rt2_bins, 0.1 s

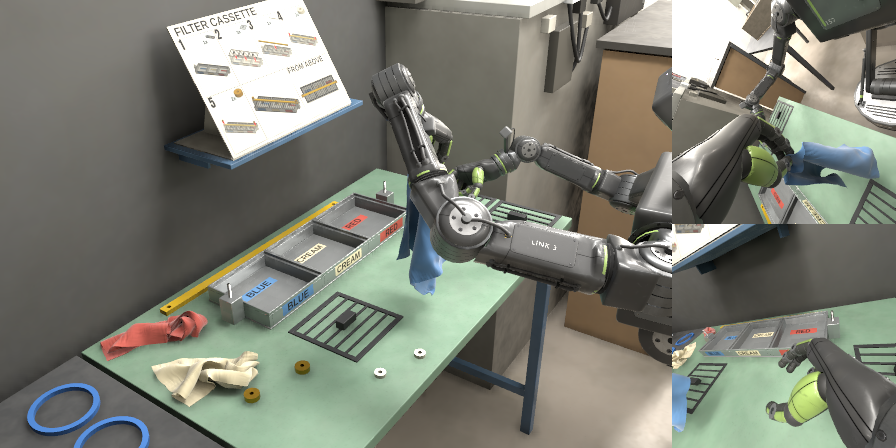R 554 -206 138, 9 82 -57, 99 -13 -2, 52, tips 15 13 125, 24 81 125, 6 81 125, -10 40 66, -21 39 60. L 502 94 354, 24 -9 -97, 53 85 5, 0, tips 15 -45 121, 23 -56 124, 7 -55 124, -10 -43 56, -22 -42 51. Base. Camera -14 1237 915, 48 -74 -48, -85 -52 -5

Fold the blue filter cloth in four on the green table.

0 128 131 127 132 128 131 119 128 128 128 128 128 128 128 128 128 128 128 128 128 128 128 128 121 126 130 126 119 255 128 128 128 128 128 128 128 128 128 128 128 128 128 128 128 128 128 128
